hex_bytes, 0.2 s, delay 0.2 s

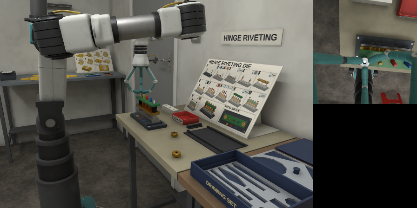R -72 257 1043, -1 100 0, 6 0 -100, 14, tips 0 -12 168, 12 7 168, -13 7 167. Base. Camera 356, 0 27 96, 100 0 0

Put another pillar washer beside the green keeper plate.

8017FB83F800800800FFF800800800800800800800800800800800800
